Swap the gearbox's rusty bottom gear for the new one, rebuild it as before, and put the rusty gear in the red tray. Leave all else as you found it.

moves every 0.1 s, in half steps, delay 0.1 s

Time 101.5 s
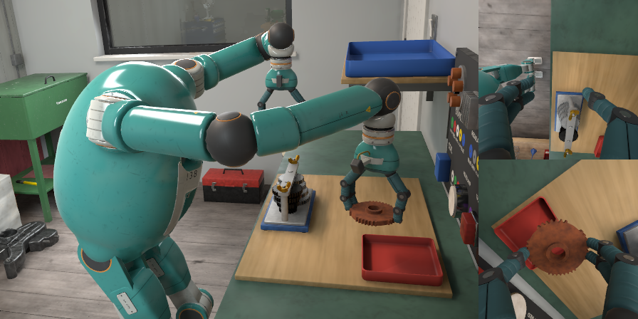C520 R563611473498600502427497569086t500447645i512550646m488550646e494561449 L525591587498600501597502477075t500547645i512454647m488454647e519547660

R539554473498524498500
R523578485498514498500
R510580491
R503564497500502498500
R500550500
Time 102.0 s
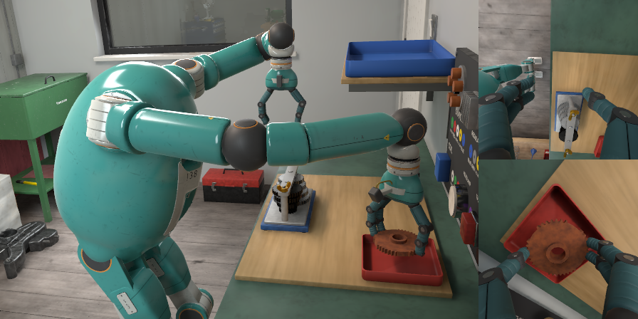C520 R573628466499600502442498582086t500447645i512550646m488550646e499570457 L525591587498600501597502477075t500547645i512454647m488454647e519547660

R498538502500500500500
R498518502
R500502500
hold
hold
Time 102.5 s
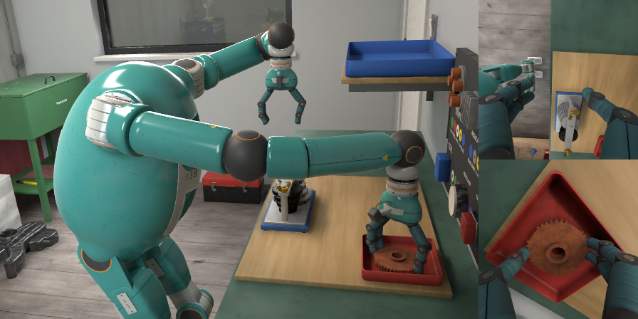C520 R573635466499600502443498582086t500446645i512550646m488550646e499572457 L525591587498600501597502477075t500547645i512454647m488454647e519547660

Rt500527498i500479499m500480499
R500496500t500506500i500495500m500495500
Rt500499500i500501500m500501500
R500490500t500498500i500502500m500502500
R500466500t500497500i500503500m500503500
R498440500t500495500i500505500m500505500e499464494
R498416500i500505500m500505500e499450494
R498400500t500498500
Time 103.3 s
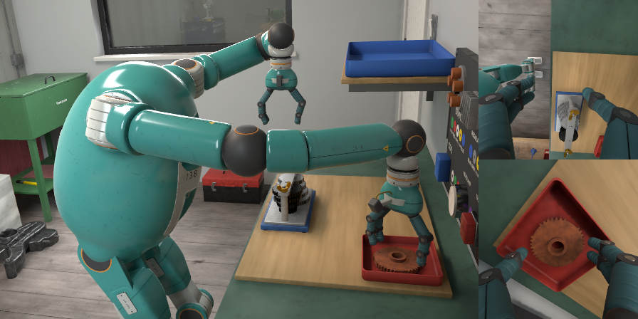C520 R573625466499600502443498582097t500441645i512555646m488555647e499565456 L525590587498600501597502477075t500547645i512454647m488454647e519547660

R490394502500498500500
R479396505500494500500t500501500
R450414507500490500500
R425436511500484502500
R405464513500478502500e440486427
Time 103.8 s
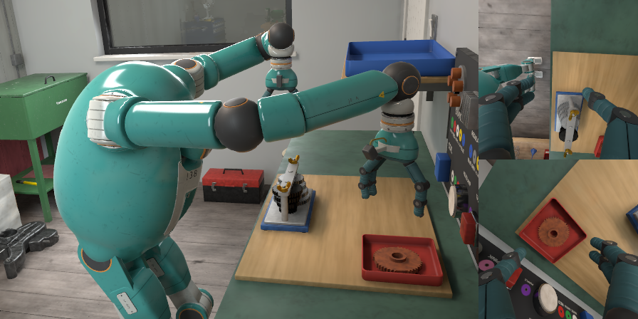C520 R565599468499600501438499578099t500441645i512557646m488557647e493555447 L525591587498600501597502477075t500547645i512454647m488454647e519547660

R397486515500476502500e432494427
R393498516500476502500e430500434
R391502518502474502500e434502443
R391502518502474502500e433496450
R393504518500476502500 Le498496502
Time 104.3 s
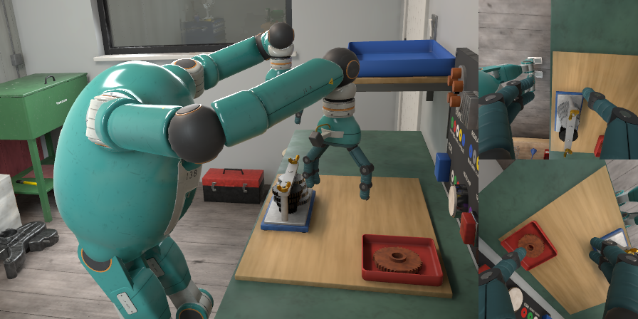C520 R540595471499600501423499564099t500441645i512557646m488557647e478554433 L525590587498600500597502477075t500547645i512454647m488454647e519547660

R409500514500478502500
R429502512502482502500
R459504507
hold
R500500502500500502500
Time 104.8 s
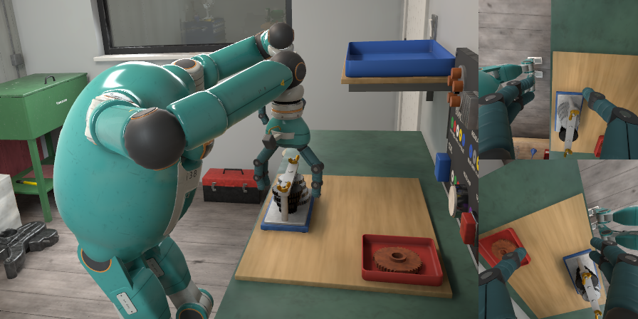C520 R518596475499600501413499550099t500441645i512557646m488557647e464552425 L525591587498600501597502477075t500547645i512454647m488454647e518547660

hold
hold
hold
hold
hold
